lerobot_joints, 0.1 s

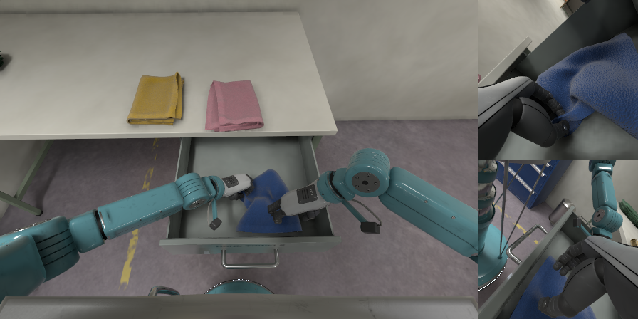R joints 27 46 -47 121 65 -69 -38, 325 -131 782, 0 -5 -100, -1 100 -5, 50, tips 15 14 124, 21 79 125, 4 80 125. L joints 37 23 -72 84 29 -28 9, 437 -11 670, 11 -16 -98, -56 80 -19, 3, tips 17 -42 120, 20 -58 123, 4 -60 122. Torso joints 282. Base. Head 0 57. Camera 148 0 1324, 54 0 -84, 0 -100 0
{"right_j1.pos": 27.0, "right_j2.pos": 45.6, "right_j3.pos": -47.1, "right_j4.pos": 121.5, "right_j5.pos": 65.0, "right_j6.pos": -68.9, "right_j7.pos": -38.5, "right_grip.pos": 52, "right_thumb_x.pos": 15.1, "right_thumb_y.pos": 14.3, "right_thumb_z.pos": 124.3, "right_index_x.pos": 21.1, "right_index_y.pos": 79.4, "right_index_z.pos": 125.3, "right_middle_x.pos": 4.3, "right_middle_y.pos": 79.7, "right_middle_z.pos": 125.3, "left_j1.pos": 37.4, "left_j2.pos": 22.5, "left_j3.pos": -71.7, "left_j4.pos": 84.2, "left_j5.pos": 28.7, "left_j6.pos": -27.9, "left_j7.pos": 9.3, "left_grip.pos": 3, "left_thumb_x.pos": 16.7, "left_thumb_y.pos": -41.6, "left_thumb_z.pos": 120.4, "left_index_x.pos": 20.5, "left_index_y.pos": -58.5, "left_index_z.pos": 122.8, "left_middle_x.pos": 4.0, "left_middle_y.pos": -59.8, "left_middle_z.pos": 122.3, "t1.pos": 282.4, "forward.pos": 0.0, "left.pos": 0.0, "turn_left.pos": 0.0, "pan.pos": 0.0, "tilt.pos": 57.2}

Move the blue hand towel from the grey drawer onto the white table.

{"right_j1.pos": 27.0, "right_j2.pos": 45.6, "right_j3.pos": -47.1, "right_j4.pos": 121.4, "right_j5.pos": 65.0, "right_j6.pos": -68.9, "right_j7.pos": -38.5, "right_grip.pos": 52, "right_thumb_x.pos": 15.2, "right_thumb_y.pos": 14.1, "right_thumb_z.pos": 124.3, "right_index_x.pos": 21.1, "right_index_y.pos": 79.8, "right_index_z.pos": 125.5, "right_middle_x.pos": 4.3, "right_middle_y.pos": 79.5, "right_middle_z.pos": 125.3, "left_j1.pos": 36.9, "left_j2.pos": 22.5, "left_j3.pos": -71.4, "left_j4.pos": 83.8, "left_j5.pos": 28.3, "left_j6.pos": -26.2, "left_j7.pos": 9.1, "left_grip.pos": 0, "left_thumb_x.pos": 18.4, "left_thumb_y.pos": -58.9, "left_thumb_z.pos": 112.5, "left_index_x.pos": 20.1, "left_index_y.pos": -45.1, "left_index_z.pos": 118.1, "left_middle_x.pos": 4.5, "left_middle_y.pos": -54.6, "left_middle_z.pos": 120.9, "t1.pos": 282.3, "forward.pos": 0.1, "left.pos": 0.1, "turn_left.pos": 0.0, "pan.pos": 0.0, "tilt.pos": 57.2}
